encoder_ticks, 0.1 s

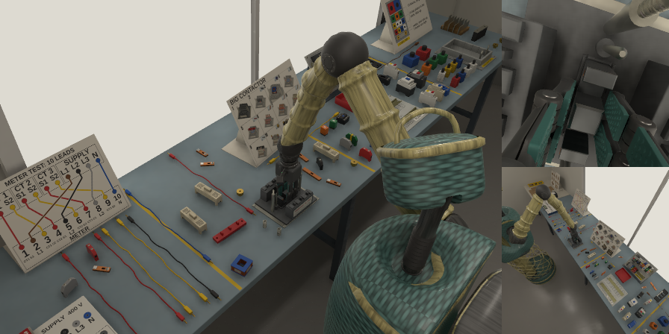R joints 138 4 -10 116 10 -21 70, 644 -329 51, 0 0 -100, 100 1 0, 31. Torso joints 630. Base. Camera -121 662 1298, 51 -54 -67, -72 -69 0
3614,2097,1936,3373,2158,1804,2849,31,630,0,0,2048

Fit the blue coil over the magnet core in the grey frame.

3631,2092,1933,3378,2158,1791,2849,31,630,0,0,2048
